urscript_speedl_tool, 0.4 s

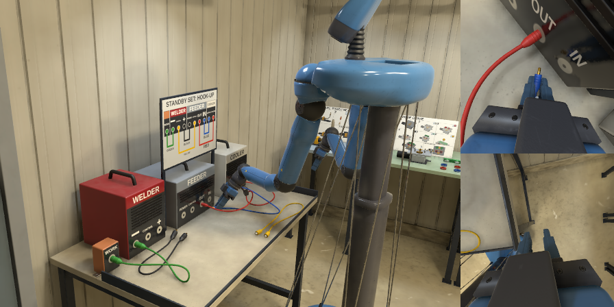R 509 731 2192, -30 94 17, 49 0 87, 26. L -36 843 1864, -56 82 -13, -22 0 98, 13. Base. Camera 1713, 1 29 96, 100 -3 0

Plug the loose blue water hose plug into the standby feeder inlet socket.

speedl(in_tool([0.000, 0.000, 0.000, 0.00, 0.00, 0.00]), a=5) # right
rq_move(183) # right
speedl(in_tool([0.095, -0.006, -0.128, -0.11, -0.04, 0.14]), a=5) # left
rq_move(254) # left
set_base([0.000, 0.000, 0.000])
